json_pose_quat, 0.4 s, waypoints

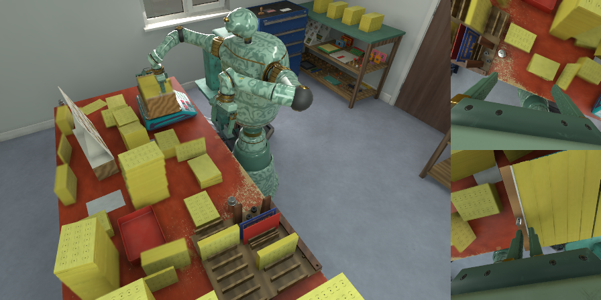R 385 -404 286, -4 0 -100, -23 -97 0, 13. L 408 246 412, 24 0 -97, 1 -100 0, 110. Base. Camera 947 1048 1156, -42 -60 -68, -80 60 -4
{"right": {"position": [0.385, -0.404, 0.286], "rotation": [0.000, 0.993, -0.114, -0.018], "gripper": 0.013}, "left": {"position": [0.408, 0.246, 0.412], "rotation": [0.000, 0.992, 0.007, 0.123], "gripper": 0.110}, "base": [0.000, 0.000, 0.000]}

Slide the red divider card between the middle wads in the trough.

{"right": {"position": [0.393, -0.347, 0.322], "rotation": [0.015, 0.983, -0.177, 0.036]}}
